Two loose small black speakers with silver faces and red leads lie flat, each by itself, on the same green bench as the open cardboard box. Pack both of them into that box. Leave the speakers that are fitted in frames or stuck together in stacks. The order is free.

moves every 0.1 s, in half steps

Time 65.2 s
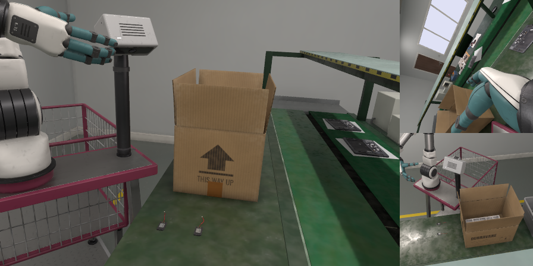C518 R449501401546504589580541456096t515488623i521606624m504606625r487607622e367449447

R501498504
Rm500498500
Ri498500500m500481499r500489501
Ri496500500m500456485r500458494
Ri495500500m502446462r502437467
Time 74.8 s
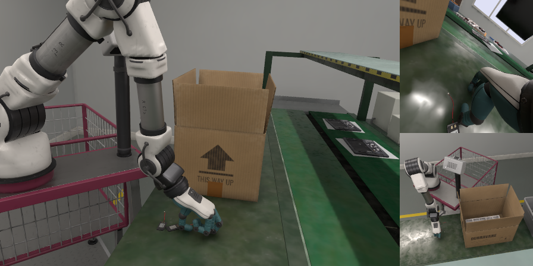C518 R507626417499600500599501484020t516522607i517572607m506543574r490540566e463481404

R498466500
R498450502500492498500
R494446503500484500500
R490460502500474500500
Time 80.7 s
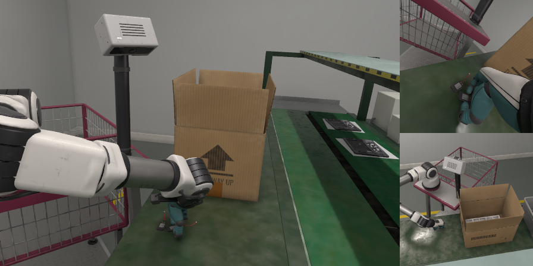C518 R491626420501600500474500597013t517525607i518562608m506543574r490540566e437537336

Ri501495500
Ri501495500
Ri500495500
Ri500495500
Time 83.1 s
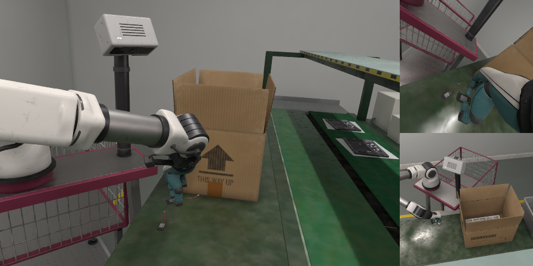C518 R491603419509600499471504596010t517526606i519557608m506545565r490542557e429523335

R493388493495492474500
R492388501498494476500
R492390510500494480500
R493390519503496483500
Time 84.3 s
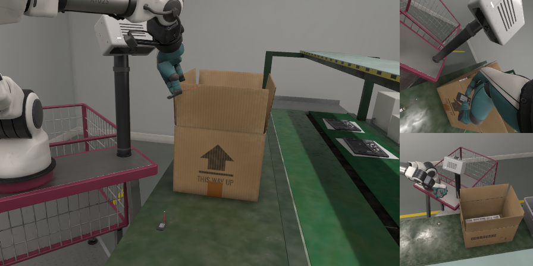C518 R489535439535594505474504597010t517526606i519557608m506545565r490542557e414493344

R510418577511508502500
R517428582511508502500
R525436591513510502500
R533458594513510502500
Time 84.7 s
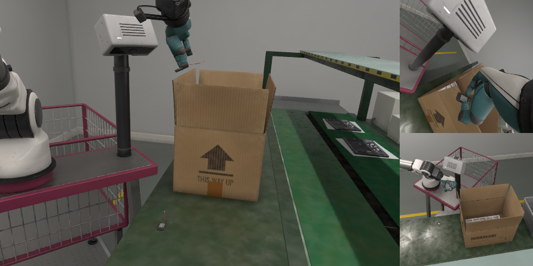C518 R493522456533594510481496598010t517526606i519557608m506545565r490542557e420484354

R542478598513510502500
R546498595513510502500
R545514581510508500500
R538520564506506501500
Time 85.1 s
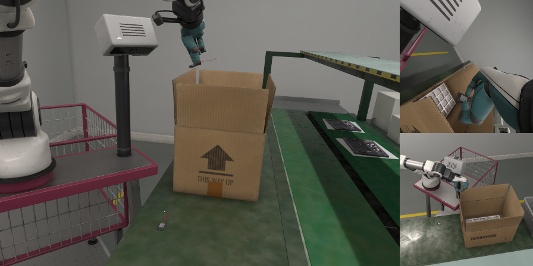C518 R502522474533593515487489599010t517526606i519557608m506545565r490542557e431479365

R531520545504504499500
R519514527
hold
R501500504
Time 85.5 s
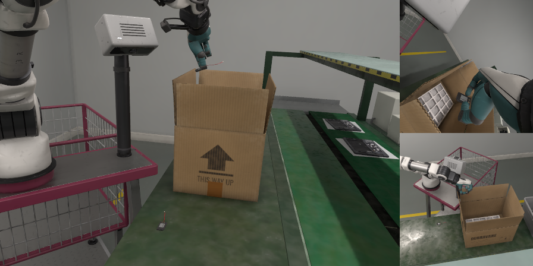C518 R506525479533593515488488599010t517526606i519557608m506545565r490542557e437479369

hold
hold
R498498502
hold
R497500505
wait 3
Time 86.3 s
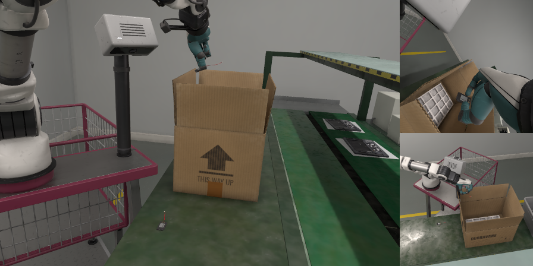C518 R505525479533593516488488599010t517526606i519557608m506545565r490542557e437479370

R506510511500502502500
R514526522499504504500
R524546534497506505500
R530558541497508505500
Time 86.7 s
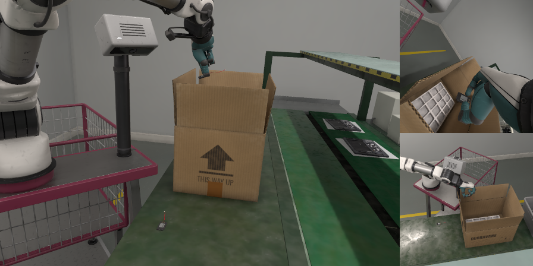C518 R509532484531594513491489599010t517526606i519557608m506545565r490542557e440478373

R533572547495508507500
R536580551494510509500
R536586552492510510500
R534586551489512508500
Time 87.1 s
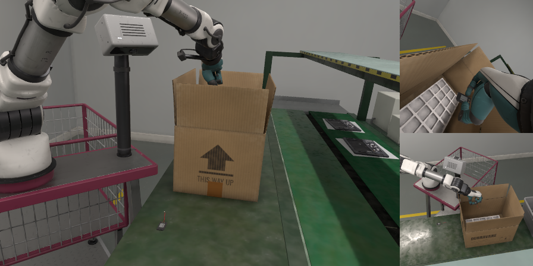C518 R515547492526596508498492600010t517526606i519557608m506545565r490542557e451478386

R531592549485512509500
R531592547482512511500
R526594544480512512500e557520589
R524598540476512512500e554526594
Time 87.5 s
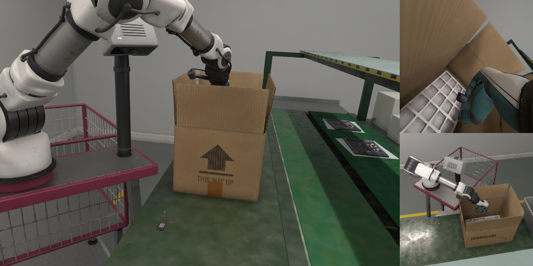C518 R522566501518598495506504600010t517526606i519557608m506545565r490542557e462481404

R517600538472510513500e549528601
R510600535470510514500
R500600533472510511500
R491600530474508511500
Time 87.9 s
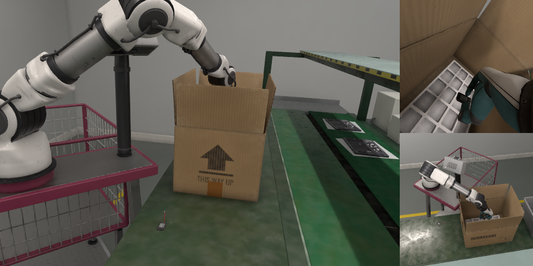C518 R524590508506596472512527595010t517526606i519557608m506545565r490542557e472487424

R486590525477506508500
R487578519481504506500
R490560512488502502500
R492552510494500501500
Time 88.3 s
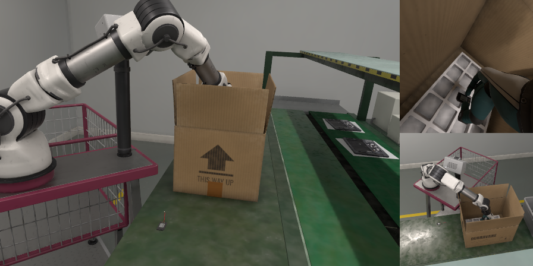C518 R522606511501592461513539591010t517526606i519557608m506545565r490542557e477495438

R495538505498500500500
R496530501
R498520500
R498516500
